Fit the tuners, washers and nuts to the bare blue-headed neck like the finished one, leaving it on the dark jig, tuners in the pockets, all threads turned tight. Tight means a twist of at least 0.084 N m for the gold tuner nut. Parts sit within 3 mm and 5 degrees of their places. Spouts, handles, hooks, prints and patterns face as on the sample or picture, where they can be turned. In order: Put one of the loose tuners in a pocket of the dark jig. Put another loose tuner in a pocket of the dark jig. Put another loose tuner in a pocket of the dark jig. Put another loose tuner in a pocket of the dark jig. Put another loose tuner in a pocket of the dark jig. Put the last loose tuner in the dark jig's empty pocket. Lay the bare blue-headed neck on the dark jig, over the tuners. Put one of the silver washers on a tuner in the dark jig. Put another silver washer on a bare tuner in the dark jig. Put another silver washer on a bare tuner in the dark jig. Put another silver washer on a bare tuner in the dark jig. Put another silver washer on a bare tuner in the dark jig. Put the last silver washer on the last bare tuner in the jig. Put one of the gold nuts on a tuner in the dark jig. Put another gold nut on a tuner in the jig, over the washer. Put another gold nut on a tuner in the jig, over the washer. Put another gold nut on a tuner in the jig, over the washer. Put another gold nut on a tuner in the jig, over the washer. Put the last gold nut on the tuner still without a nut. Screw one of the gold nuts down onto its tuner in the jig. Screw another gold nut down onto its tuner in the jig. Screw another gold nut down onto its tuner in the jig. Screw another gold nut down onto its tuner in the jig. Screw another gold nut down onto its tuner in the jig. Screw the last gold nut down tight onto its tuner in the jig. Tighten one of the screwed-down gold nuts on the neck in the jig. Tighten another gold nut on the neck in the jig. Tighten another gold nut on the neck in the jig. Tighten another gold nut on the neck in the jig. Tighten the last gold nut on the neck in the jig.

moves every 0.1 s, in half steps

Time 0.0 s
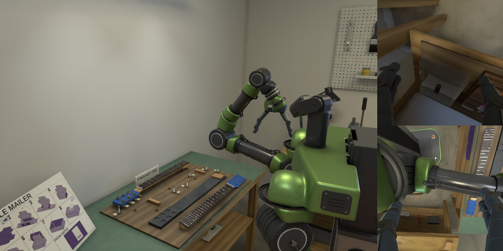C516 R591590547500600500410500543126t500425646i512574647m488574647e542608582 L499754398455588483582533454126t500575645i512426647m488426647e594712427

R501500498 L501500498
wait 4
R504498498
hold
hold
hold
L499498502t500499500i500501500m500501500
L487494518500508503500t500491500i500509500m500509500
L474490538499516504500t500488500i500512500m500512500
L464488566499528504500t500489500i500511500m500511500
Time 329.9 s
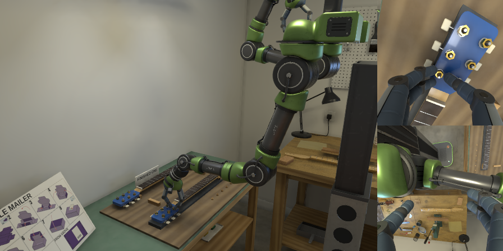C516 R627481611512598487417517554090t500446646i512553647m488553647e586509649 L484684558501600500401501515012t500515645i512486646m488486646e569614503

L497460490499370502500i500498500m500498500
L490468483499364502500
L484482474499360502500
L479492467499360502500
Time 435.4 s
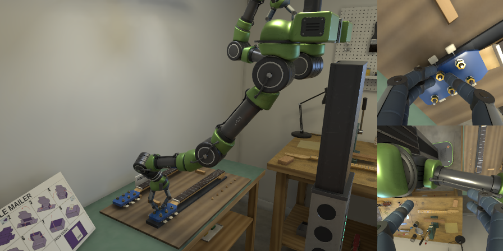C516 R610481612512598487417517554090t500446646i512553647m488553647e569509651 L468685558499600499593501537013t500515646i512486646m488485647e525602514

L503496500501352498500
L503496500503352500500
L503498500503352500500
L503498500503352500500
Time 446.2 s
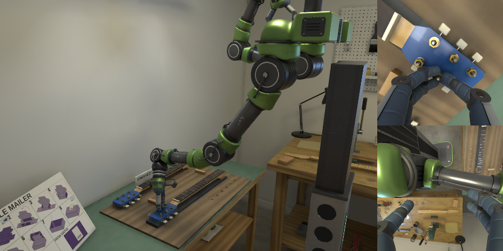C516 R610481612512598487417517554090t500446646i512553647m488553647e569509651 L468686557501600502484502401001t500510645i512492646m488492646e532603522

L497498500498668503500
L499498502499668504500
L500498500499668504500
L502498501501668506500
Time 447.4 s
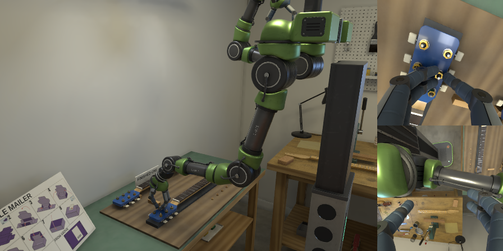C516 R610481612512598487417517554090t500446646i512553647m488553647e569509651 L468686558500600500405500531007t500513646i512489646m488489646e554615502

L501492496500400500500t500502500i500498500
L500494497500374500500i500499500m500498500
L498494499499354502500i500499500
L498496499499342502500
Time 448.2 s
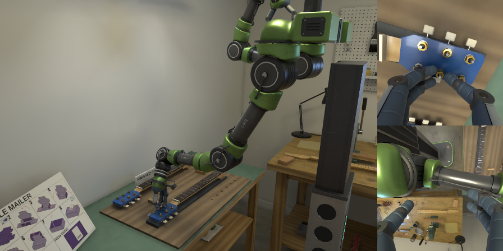C516 R610481613512598487417517554090t500446646i512553647m488553647e569509651 L468685557500600501468501405012t500515646i512486647m488486646e539607518

L504496495498334499500
L505496496498334499500
L505494496500334497500
L505494496500334497500
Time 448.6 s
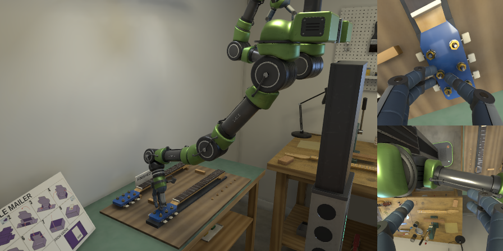C516 R610481613512598487417517554090t500446646i512553647m488553647e569509651 L468685558499600501554501416012t500515646i512486647m488486646e526598524

L504496498500334497500
L504496498500334497500
L503496500501334498500
L503496500501334498500
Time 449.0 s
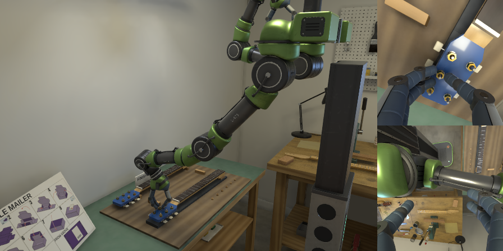C516 R610481612512598487417517554090t500446646i512553647m488553647e569509651 L468685558499600499599501490012t500515646i512486647m488486646e521597520

L503498500501334498500
L503498500501334498500
L503498500503334500500
L503498500503334500500
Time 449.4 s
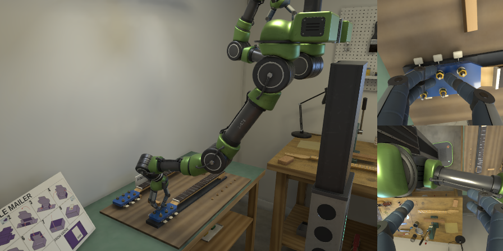C516 R610481612512598487417517554090t500446646i512553647m488553647e569509651 L468685558499600498570502571012t500515646i512486647m488486646e530605510

L501498498503334500500
L501498498503334500500
L501500498503334502500
L500502500502340504500t500494500i500506500m500504501
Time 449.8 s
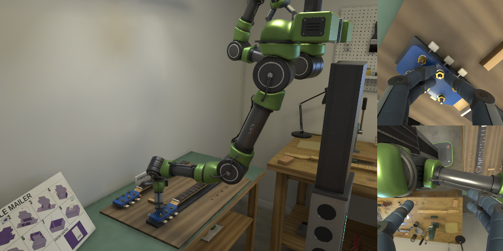C516 R610481612512598487417517554090t500446646i512553647m488553647e569509651 L468685558502600498487502599012t500515646i512486647m488486646e544612503

L500504500502354504500
L497502500502368504500t500494500i500506500m500505500
L497502500502404504500t500500499i500506499m500506499
L498502499502442504500t500497499i500502499m500502499
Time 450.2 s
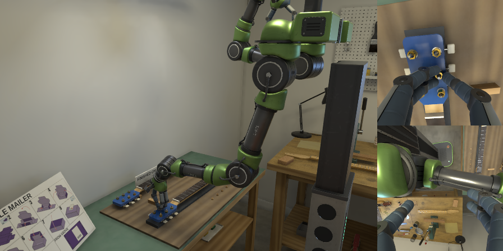C516 R610481613512598487417517554090t500446646i512553647m488553647e569509651 L468686558501600500428501570003t500512646i512492647m488492647e552615501

Lt500494498i500503499m500503499
Lt500492497i500504498m500504498
L501502498
hold
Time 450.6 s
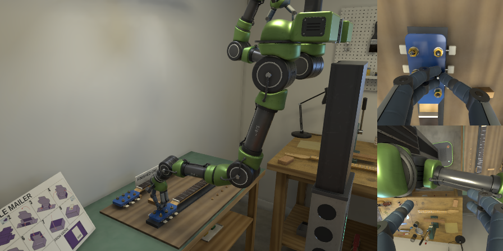C516 R610481612512598487417517554090t500446646i512553647m488553647e569509651 L468685558500600501424499564000t500507644i512493646m488493646e553615501

hold
L502504497498518499500t500496499i500504499m500503499
L504504498498540499500
L505504496498572499500
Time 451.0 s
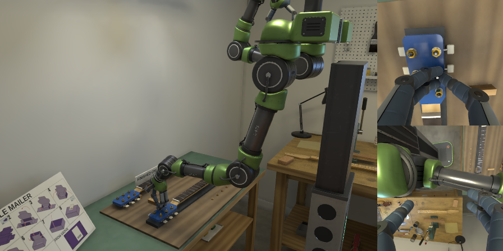C516 R610481612512598487417517554090t500446646i512553647m488553647e569509651 L468685558500600500431500572000t500506644i512496645m488495645e553615501

L505504496498602499500
L505506496500628500500
L505504496500648500500
L505504496502660501500
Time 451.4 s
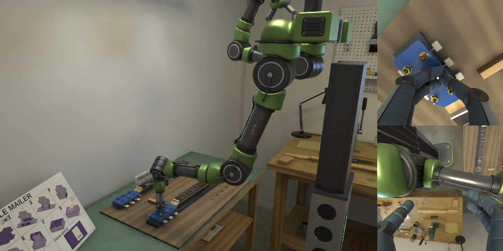C516 R610481613512598487417517554090t500446646i512553647m488553647e569509651 L468685558500600498490502599000t500506644i512496645m488496645e547613502

L505504496503666500500
L504504495504668498500
L504504495502668497500
L502504494502668497500
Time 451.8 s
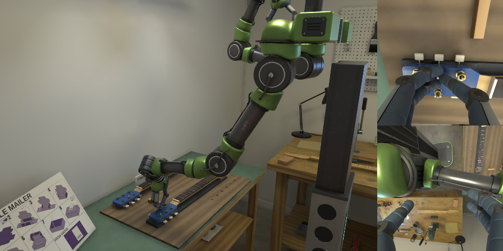C516 R610481612512598487417517554090t500446646i512553647m488553647e569509651 L469685558499600499571501570000t500507644i512497645m488496645e533607508

L502504494500668497500
L502504494500670497500
L501504496500670497500
L499504494500668497500
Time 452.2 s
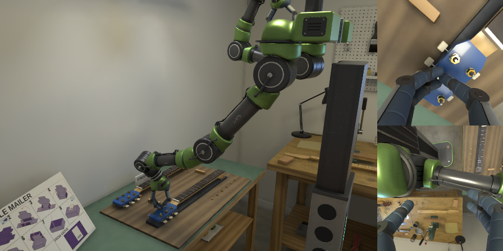C516 R610481613512598487417517554090t500446646i512553647m488553647e569509650 L469685558498600500599502488000t500507644i512497645m488496644e522598518

L499504494498668496500
L499504494497668498500
L498504496498670499500
L500504497497670500500
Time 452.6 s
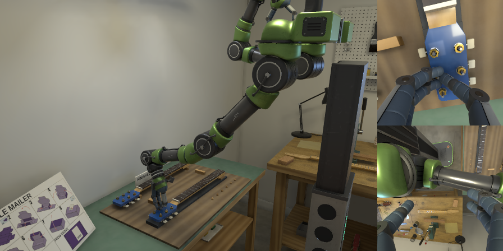C516 R610481612512598487417517554090t500446646i512553647m488553647e569509650 L468685557500600501553501415000t500507644i512497645m488496644e523596524

L498504499497670500500
L498504499497668500500
L498504499497668500500
L500504500497668500500
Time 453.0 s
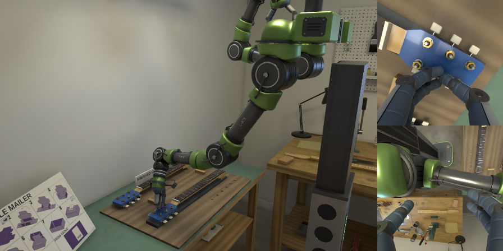C516 R610481612512598487417517554090t500446646i512553647m488553647e569509650 L468685557500600501467501406000t500507644i512497645m488496645e535604520

L502504501499670502500
L502504501499670502500m500501500
L502504501499670502500
L502504501499662504500
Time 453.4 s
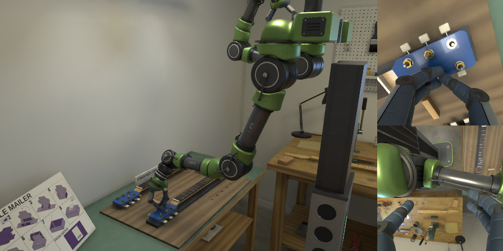C516 R610481612512598487417517554090t500446646i512553647m488553647e569509651 L467685557502600500405502468000t500507644i512497645m488496645e547612510

L503504500499650504500
L503504500502636504500
L503504500502600504500t500497499i500499500m500499500
L501502498500556503500t500502500i500495501m500495501
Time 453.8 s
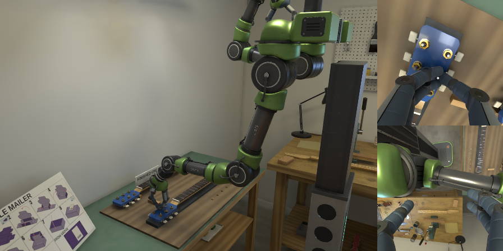C516 R610481612512598487417517554090t500446646i512553647m488553647e569509651 L467685558501600500406500535000t500507644i512496645m488496645e553615503

L502500497500510503500t500507501i500491501m500491501
L502498497500478500500t500508501i500490501m500490501
L505496496500442500500t500507501i500490502m500490502
L502494497500410500500m500495501
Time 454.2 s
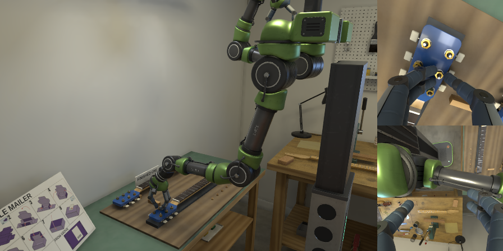C516 R610481613512598487417517554090t500446646i512553647m488553647e569509651 L468685558501600500403501523012t500515645i512486647m488486646e554615503

L501492496500382500500t500501500i500498500
L500494497499368502500m500501500
L500494497499360502500i500501500m500501500
L500496497499358502500
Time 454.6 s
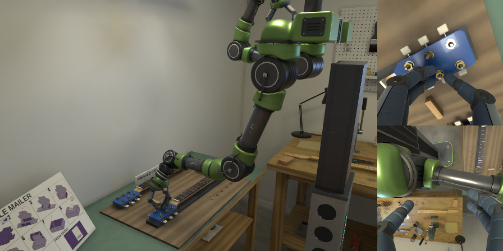C516 R610481612512598487417517554090t500446646i512553647m488553647e569509651 L468685557501600500411501455013t500516645i512485647m488486646e549613509

L500498497499358502500
L500500497499358502500i500501500
L502502497497358500500t500495500i500505500m500505500
L502504497498358499500i500505500
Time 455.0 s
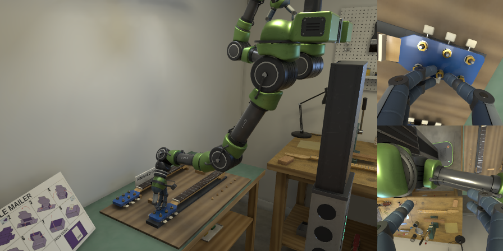C516 R610481613512598487417517554090t500446646i512553647m488553647e569509651 L468686557500600501468501405008t500513645i512488647m488488647e539607518

L504504495498384499500t500495500i500505500m500505500
L502502494498426499500t500501500i500506500m500505500
Lt500501500i500506500m500505500
L502500497t500499500i500503500m500503500
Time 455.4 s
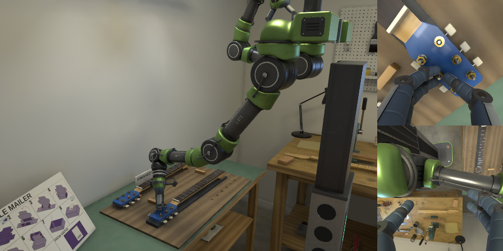C516 R610481613512598487417517554090t500446646i512553647m488553647e569509651 L468686557500600500509500400004t500513646i512492648m488492647e531601523

Lt500495498i500502498m500502498
Lt500491497i500504497m500504497
Lt500493497
L501500498500512500500t500496499i500502499m500503499
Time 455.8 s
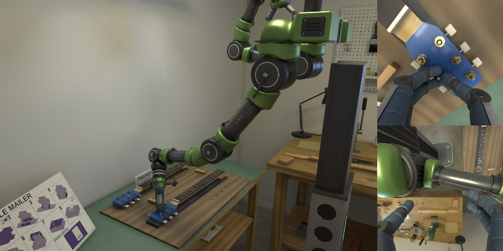C516 R610481612512598487417517554090t500446646i512553647m488553647e569509651 L468686557500600500509500400000t500509644i512494646m488493646e530601523

L501500498500532500500i500502499
L501502498500566500500t500498499m500503499
L500502500502598501500
L500502500502624501500t500497499
